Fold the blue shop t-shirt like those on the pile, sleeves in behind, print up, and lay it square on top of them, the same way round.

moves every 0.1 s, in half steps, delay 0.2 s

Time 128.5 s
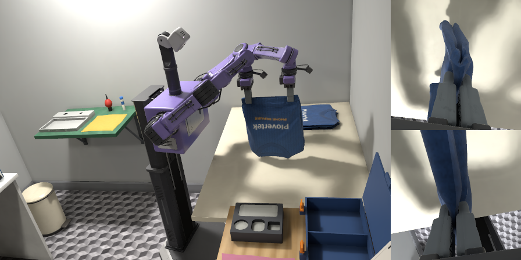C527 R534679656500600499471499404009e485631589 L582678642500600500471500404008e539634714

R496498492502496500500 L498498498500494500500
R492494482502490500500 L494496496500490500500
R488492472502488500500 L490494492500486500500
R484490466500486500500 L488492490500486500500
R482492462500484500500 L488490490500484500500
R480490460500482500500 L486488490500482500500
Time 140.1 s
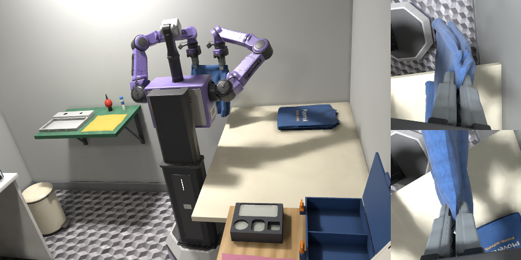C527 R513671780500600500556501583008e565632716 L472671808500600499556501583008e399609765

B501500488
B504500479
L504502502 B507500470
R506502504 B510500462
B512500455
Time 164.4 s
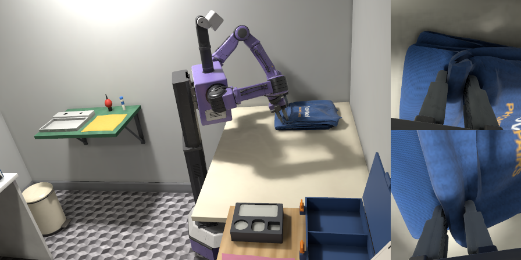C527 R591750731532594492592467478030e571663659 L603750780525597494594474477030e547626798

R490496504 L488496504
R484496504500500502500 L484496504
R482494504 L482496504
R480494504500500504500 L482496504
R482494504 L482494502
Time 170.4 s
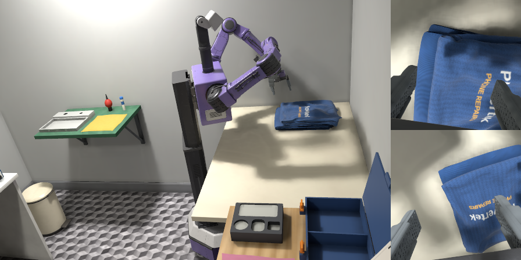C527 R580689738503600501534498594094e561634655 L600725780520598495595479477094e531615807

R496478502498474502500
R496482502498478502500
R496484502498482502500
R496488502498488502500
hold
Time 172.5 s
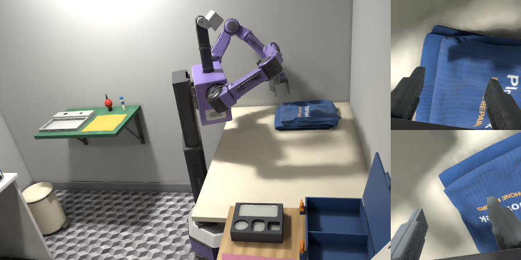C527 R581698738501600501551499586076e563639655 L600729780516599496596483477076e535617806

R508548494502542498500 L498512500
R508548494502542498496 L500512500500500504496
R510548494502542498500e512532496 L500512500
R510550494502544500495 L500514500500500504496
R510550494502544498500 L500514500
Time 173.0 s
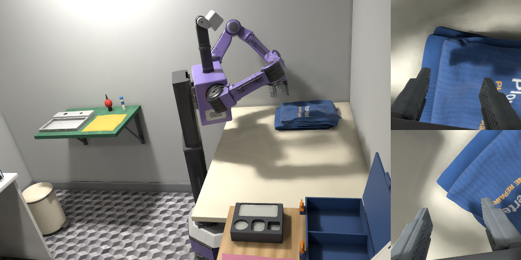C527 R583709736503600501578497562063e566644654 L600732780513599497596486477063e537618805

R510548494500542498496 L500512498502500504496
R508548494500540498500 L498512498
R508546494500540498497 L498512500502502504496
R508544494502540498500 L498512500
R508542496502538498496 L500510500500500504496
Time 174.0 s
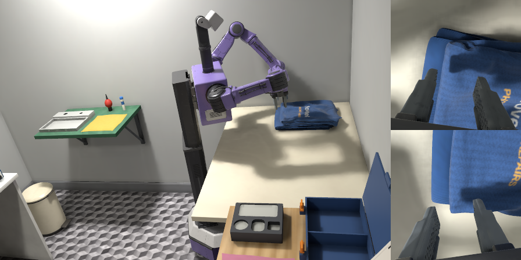C527 R587731734505600500600495504044e569657653 L600737780508600498597492476047e541622804

R504530496500526498496 L498506500
R504526496500524498500 L498506498500500502500
R504524496500520498500 L500508500
R502522498 L500512500
R500524500 L500520500500500500497
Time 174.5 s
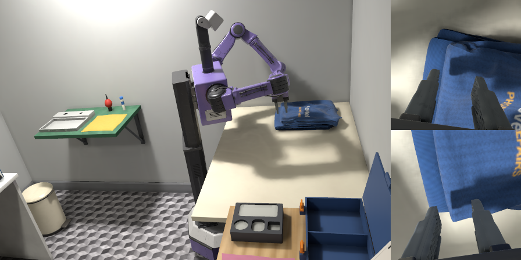C527 R588738733506600499598494482040e570661654 L599739780506600499597494476042e543623803

R500528500 L500526500500500500497
R500532500 L500532500
R500536500 L500536500
R500536500 L500536500
R500532500 L500532500
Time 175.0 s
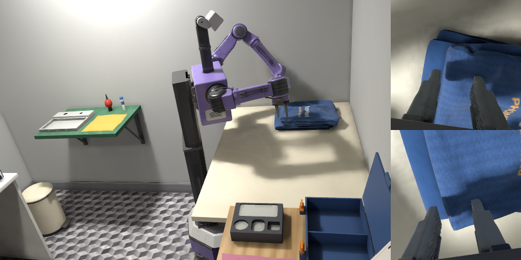C527 R589743732506600498597494477040e571664654 L599743780506600499597494476039e545626803

R500526500 L500526500
L498516500
R500506500
hold
hold
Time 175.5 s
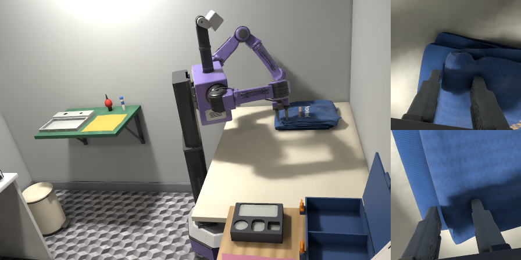C527 R589750733506600498597494477040e571668656 L600750780506600499597494476039e549629801

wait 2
L500502500
R500502500
R500504500 L500504500
hold
R500504500 L500504500
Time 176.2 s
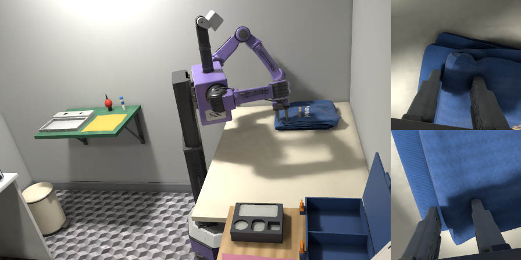C527 R589751733506600498597494477040e571668656 L599751780506600499597494476039e549629801

L500504500
R500504500 L500504500
R500504500
L500502500
R500504500 L500504500
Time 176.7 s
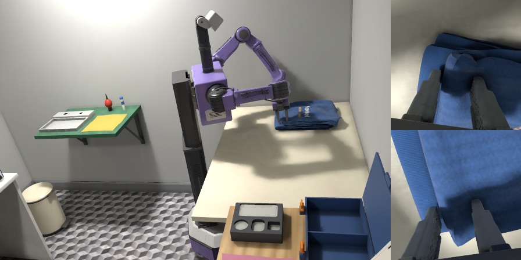C527 R589751733506600498597494477040e571668656 L599752780506600499597494476039e549630801

R500502500
L500504500
hold
R500502500
hold
hold
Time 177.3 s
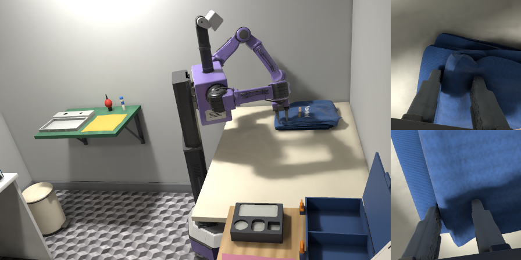C527 R589752733506600498597494477040e571669656 L599752780506600499597494476039e550630801

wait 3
R500502500 L502502500
hold
hold
R502502500500502500496 L500502500500500500497
R504502500 L502502500
R504502498500500498495 L504502498500500498495
R504502498
R504502498500500496496 L504502498498500498496
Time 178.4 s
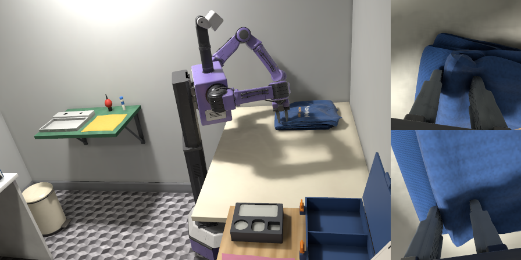C527 R589752733506600498597493476031e571669656 L600752780506600499597493476031e550631801

R506500498 L506502500498500498500
R506500498500500496495 L506502500498500496496
R508502498 L506502498
R506502498500500498496 L506502498500500496496
R508502498498500498500 L506500498
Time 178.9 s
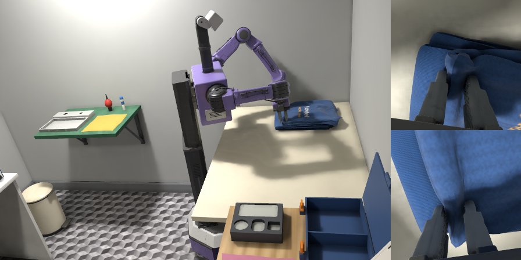C527 R590752732509600498597491477024e571669656 L601752780509600498597491476024e550631801

R508502500498500496494 L506502500500500498495
R508502500 L508502498500500498500
R508500500500500496495 L508502498500500496495
R508500498 L508500498
R508502498500500496493 L508502500498500496493
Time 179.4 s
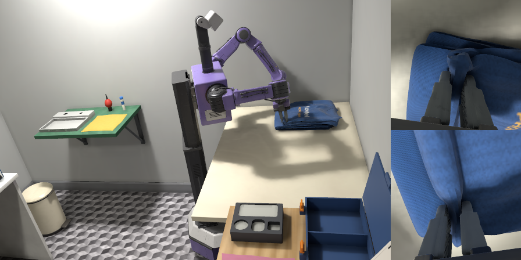C527 R591752732511599497597489477013e571668656 L602752779511599498597489476013e550631800

R508502498500500498493 L506502500498500498493
L506502500
hold
R504502498
hold
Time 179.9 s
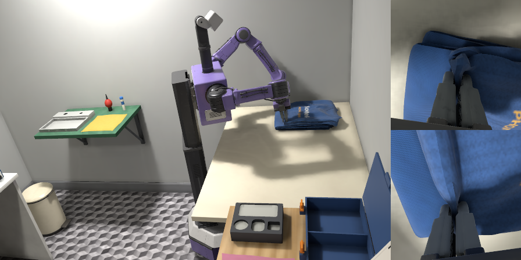C527 R592752732513599498596487477008e571668656 L603752779513599497596487477009e550630800

hold
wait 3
R502500500500502502500 L500498500502500504500
R500496500500502506500 L498494500502500506500
R498494500500502508500 L498490500502500508500
R496492502500500510500 L498490502502500508500
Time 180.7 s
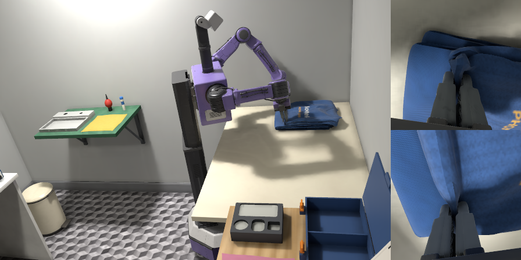C527 R592752732512599498596487477008e571668656 L603752779512599497596488477009e550631800

R492494502 L496492502502500506500
R490496502 L492496502
R488500502 L488498502
R486500502 L486500504
R484500504 L486500504
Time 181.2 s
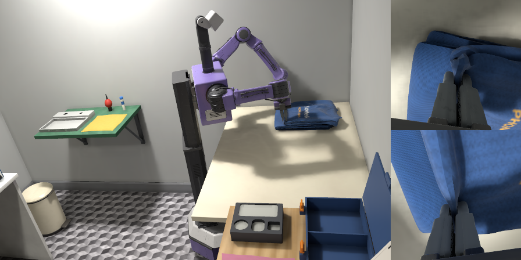C527 R591750732507600498597493476008e571668656 L602750779507600499597493476008e549630801

R482500504 L484500504
R484500504 L484500504
R484500504 L486500504
R486500504 L488500502
R488500502 L490500502
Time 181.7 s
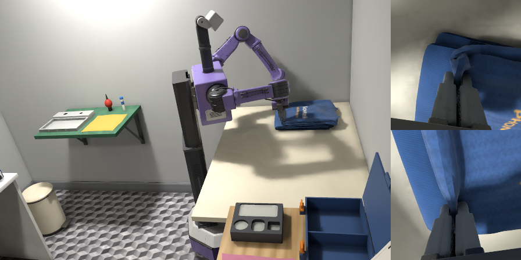C527 R588750733507600498597493476008e571667656 L599750780507600499597493476008e548629801

hold
R496500500502500500513 L496500502500500502514
R494500502502500502500 L494500502
R490500502502500504515 L490500502502500504513
R488500502500500506500 L488500502502502506500
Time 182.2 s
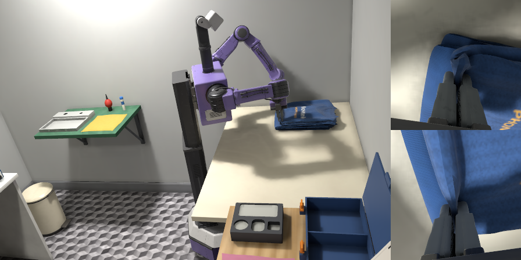C527 R586750733507600498597493476016e571667656 L597750781507600499597493476018e547628801

R488498502500500506510 L488500502502502506509
R488498502500500506500 L488498502500500506500
R488498504502500506509 L486498502500500506510
R486500504 L486498502502500506500
R488498504502500504503 L488498502502500504500
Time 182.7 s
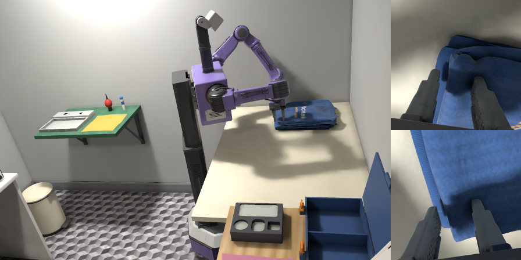C527 R584750734503600499597496476041e571668656 L595750781503600500597497476040e547628802

R490490502 L492490502
R496480500500500502504 L496480500500500502507
R498468500 L498468500
R500462500500500500503 L500462500
R500462500 L500464500
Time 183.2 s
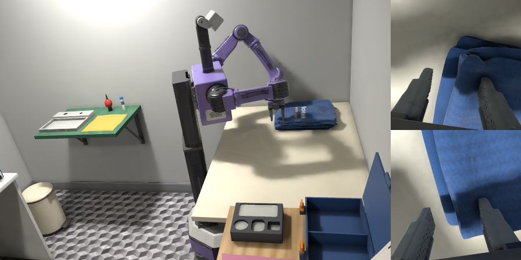C527 R581749734501600500597499476057e571668655 L592748782500600500597500476057e546627802

R500468500500500500507 L502466500500500500509
R506470498500500498500 L506470498500500498500
R514468496498500496510 L514468496498500494511
R522462494498500492500 L522462494498500490500
R526454494496500488511 L528454492498500488510
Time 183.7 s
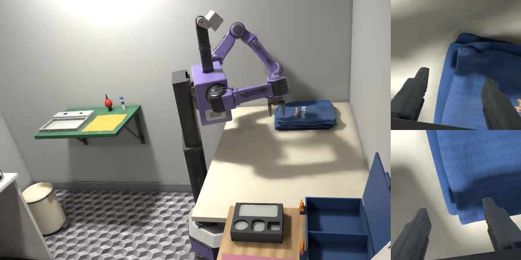C527 R581741734501600500597499476067e570663654 L593741782500600500597500476066e542623804

R526452494496500486500 L530450492498500488500
R528450494496500486506 L530450492496500488507
R526456494498500488500 L526456494496500488500
R522464494498500490500 L522464496498500490500
R512478496 L514478496
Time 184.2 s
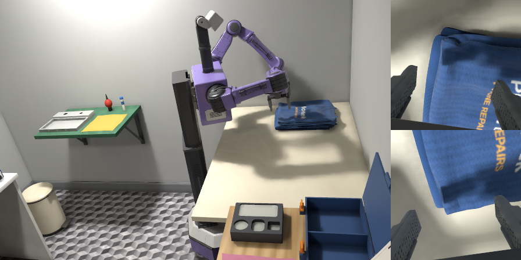C527 R586732733508600497597491476094e569656654 L598732780508600499597492476094e537619805

hold
hold
hold
hold
R498494502500494500500
